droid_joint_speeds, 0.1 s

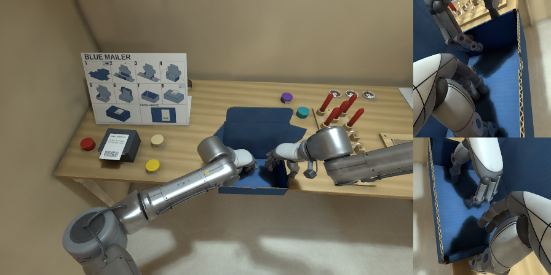R joints 114 29 -126 106 78 -21 58, 606 43 73, -14 -16 -98, 62 75 -21, 50, tips 14 25 134, 25 91 135, 6 91 135, -16 83 131. L joints 50 60 -59 112 75 -50 1, 615 176 19, -3 -3 -100, -52 85 -1, 48, tips 13 -18 135, 25 -83 135, 6 -82 135, -11 -84 131. Torso joints 596. Base. Camera 253 273 743, 59 5 -81, 7 -100 -1

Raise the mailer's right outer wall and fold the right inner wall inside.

[-0.09, 0.31, 0.04, 0.19, -1.08, -0.02, 1.41, 0.53, -0.008, -0.020, -0.001, 0.000, 0.000, 0.000, 0.000, 0.000, 0.000, 0.006, 0.027, -0.004, 0.01, -0.02, -0.01, -0.02, -0.01, -0.01, 0.00, 0.57, 0.000, 0.000, 0.000, 0.000, 0.000, 0.000, 0.000, 0.000, 0.000, 0.000, 0.000, 0.000, 0.002, 0.000, 0.000, 0.00]
